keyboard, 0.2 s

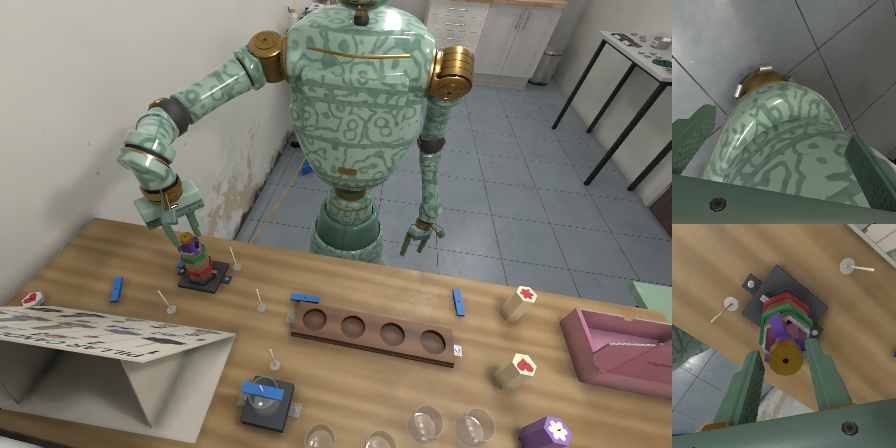R -320 525 456, 0 100 0, -76 0 -65, 36. L 355 1049 843, -25 90 -35, -78 -40 -48, 110. Base. Camera 1522, 2 72 69, 100 -3 0

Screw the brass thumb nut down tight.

R> x19
